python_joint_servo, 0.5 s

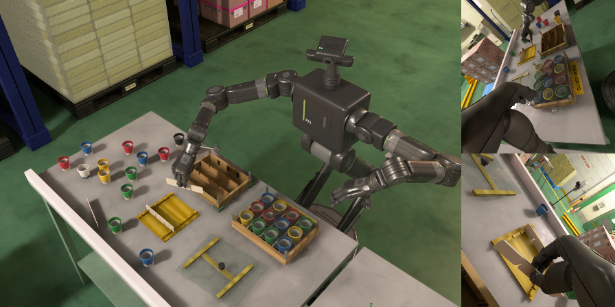R joints 77 41 -70 84 57 -59 16, 637 -208 953, 15 -11 -98, 90 43 9, 0, tips 15 41 124, 23 54 125, 7 54 125, -10 43 56, -22 42 51. L joints -12 92 40 103 123 -87 -40, 353 400 1117, 0 0 -100, -50 87 0, 96, tips 15 12 123, 21 -106 124, 4 -106 125, -13 -107 122, -28 -104 102. Torso joints 284. Base. Camera 1293 935 2265, -47 -58 -66, -76 65 -4
right.servo_j([1.350, 0.714, -1.227, 1.462, 0.998, -1.036, 0.276])
right.gripper.move(0.000)
right.move_thumb(0.015, 0.041, 0.124)
right.move_index(0.023, 0.054, 0.125)
right.move_middle(0.007, 0.054, 0.125)
right.move_ring(-0.010, 0.043, 0.056)
right.move_little(-0.022, 0.042, 0.051)
left.servo_j([-0.203, 1.608, 0.706, 1.794, 2.148, -1.520, -0.692])
left.gripper.move(0.096)
left.move_thumb(0.015, 0.012, 0.123)
left.move_index(0.021, -0.106, 0.124)
left.move_middle(0.004, -0.106, 0.125)
left.move_ring(-0.013, -0.107, 0.122)
left.move_little(-0.028, -0.104, 0.102)
torso.move(0.284)
base.move(0.000, 0.000, 0.000)

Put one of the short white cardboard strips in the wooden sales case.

right.servo_j([1.299, 0.900, -1.167, 1.573, 1.400, -0.967, -0.308])
right.move_thumb(0.017, 0.049, 0.122)
right.move_index(0.022, 0.049, 0.124)
right.move_middle(0.006, 0.051, 0.124)
right.move_little(-0.021, 0.042, 0.051)
left.servo_j([-0.201, 1.608, 0.707, 1.792, 2.149, -1.522, -0.692])
